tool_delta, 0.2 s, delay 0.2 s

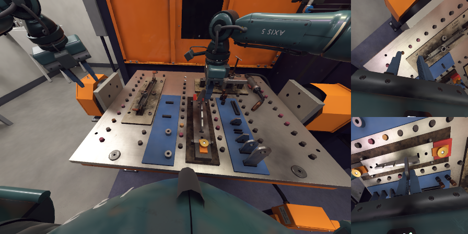R 123 256 375, 0 100 1, 10 -1 99, 6. L -303 195 375, 3 96 27, 81 -18 56, 38. Base. Head 5 45. Camera 382, 0 71 71, 100 0 0

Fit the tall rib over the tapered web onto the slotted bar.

R501498507500500500494 L500500500500500500500 B500500500 E499500
